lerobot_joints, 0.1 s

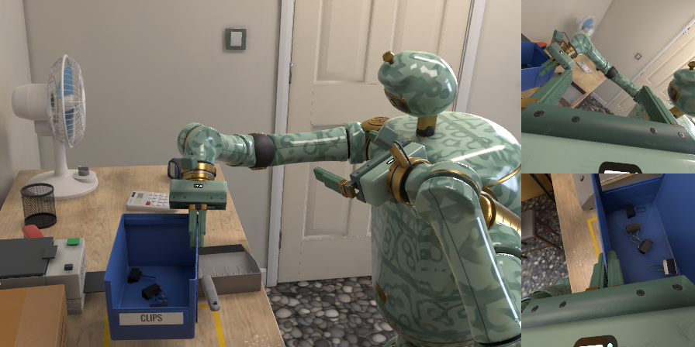R joints 94 11 -62 75 -114 85 -50, 593 80 1035, 10 69 -72, 99 -11 3, 3. L joints 45 64 22 130 -70 73 -6, 359 223 1258, 33 -94 -7, -86 -33 38, 110. Torso joints 239. Camera 689 1061 1585, -20 -90 -38, -98 20 4
{"right_j1.pos": 93.7, "right_j2.pos": 11.2, "right_j3.pos": -62.4, "right_j4.pos": 74.6, "right_j5.pos": -113.5, "right_j6.pos": 85.1, "right_j7.pos": -50.2, "right_grip.pos": 3, "left_j1.pos": 45.2, "left_j2.pos": 63.8, "left_j3.pos": 22.4, "left_j4.pos": 130.4, "left_j5.pos": -69.8, "left_j6.pos": 73.3, "left_j7.pos": -6.4, "left_grip.pos": 100, "t1.pos": 239.3}

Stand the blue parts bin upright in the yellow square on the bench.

{"right_j1.pos": 92.5, "right_j2.pos": 6.0, "right_j3.pos": -63.9, "right_j4.pos": 65.9, "right_j5.pos": -110.9, "right_j6.pos": 83.4, "right_j7.pos": -60.2, "right_grip.pos": 0, "left_j1.pos": 45.3, "left_j2.pos": 63.8, "left_j3.pos": 22.3, "left_j4.pos": 130.5, "left_j5.pos": -69.8, "left_j6.pos": 73.2, "left_j7.pos": -6.3, "left_grip.pos": 100, "t1.pos": 239.4}
